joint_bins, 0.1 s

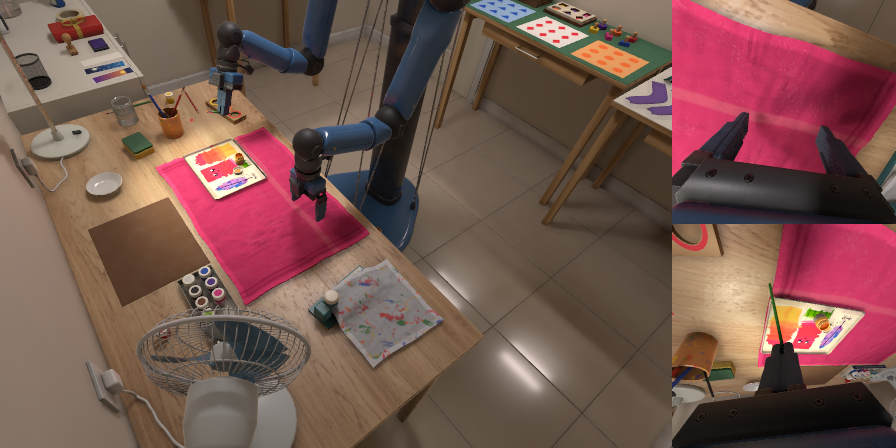R joints 10 5 120 16 -103 -20, 515 -231 883, 40 20 -89, -30 95 8, 4. L joints -2 17 93 0 -110 2, 531 201 802, 0 0 -100, 0 100 0, 94. Torso joints 625. Base. Camera 1043 797 1656, -47 -44 -76, -73 69 5

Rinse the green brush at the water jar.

133 128 130 134 134 137 1 128 128 128 128 128 128 255 128 128 128 128
